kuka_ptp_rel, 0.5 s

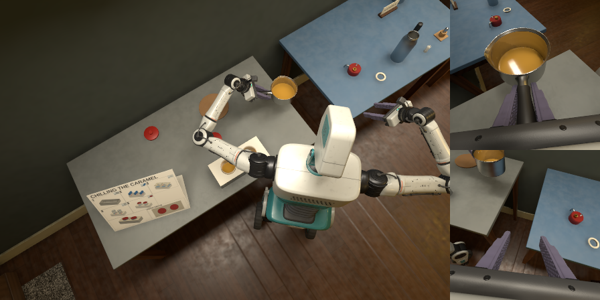R joints 66 84 -41 122 -71 71 -11, 435 -251 263, 41 52 -75, 78 -63 0, 64. L joints 51 66 -35 101 -72 79 -42, 490 253 185, 23 -64 -73, -94 -35 1, 27. Torso joints 384. Base. Camera -317 214 1630, 31 13 -94, 18 -98 -8

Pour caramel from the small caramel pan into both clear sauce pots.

R: PTP_REL {A1 -0.02, A2 -0.65, A3 -0.17, A4 -0.55, A5 -0.40, A6 0.28, A7 -0.02}
L: PTP_REL {A1 0.29, A2 -0.59, A3 -0.26, A4 -0.70, A5 -0.32, A6 0.30, A7 -0.12}
L: GRIP(0.3)
SET_base({forward 14.4, left 0.0, turn_left 0.10})
